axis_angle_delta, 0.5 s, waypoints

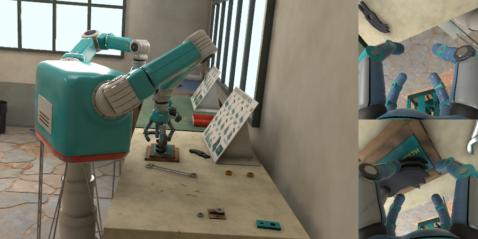R 326 -25 83, 4 5 -100, -94 34 -2, 69, tips 0 -41 123, 40 0 123, 0 41 123, -41 0 123. L 352 243 216, 0 0 -100, -16 -99 0, 58, tips 0 35 123, 36 0 123, 0 -36 123, -36 0 123. Base. Camera -467 -1390 549, 53 82 -23, 85 -53 8

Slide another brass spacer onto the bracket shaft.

right position: 0.4 -1.6 8.8; rotation: -0.10 0.17 -0.98 2.2; gripper: 6.9; thumb: 0.0 0.0 0.0; index: 0.0 0.0 0.0; middle: 0.0 0.0 0.0; ring: 0.0 0.0 0.0
left position: 0.0 0.0 0.0; thumb: 0.0 0.1 0.0; index: 0.0 0.0 0.0; middle: 0.0 0.0 0.0; ring: 0.0 0.0 0.0
base: 0.0 0.0 0.0
